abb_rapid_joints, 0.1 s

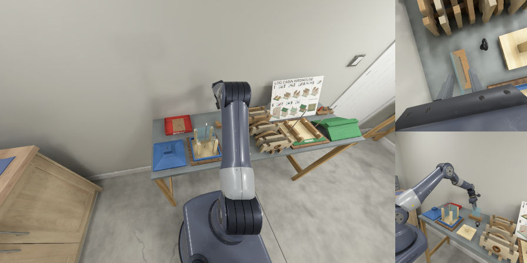R joints 12 62 50 -22 66 -92, 655 -200 128, -1 -34 -94, -100 2 0, 36. Torso joints 595. Base. Head -12 50. Camera 17 137 756, 63 -13 -77, -21 -98 0
MoveAbsJ [11.7,61.7,49.7,-21.6,66.4,-92.3], vmax, fine, tool0;
g_MoveTo 35.6;
Set_torso [595.0];
Set_base [0.0,0.0,0.0];
Set_head [-12.0,50.0];

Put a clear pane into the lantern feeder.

MoveAbsJ [11.7,61.8,49.6,-21.6,66.5,-92.3], vmax, fine, tool0;
g_MoveTo 1.2;
Set_head [-12.0,49.9];
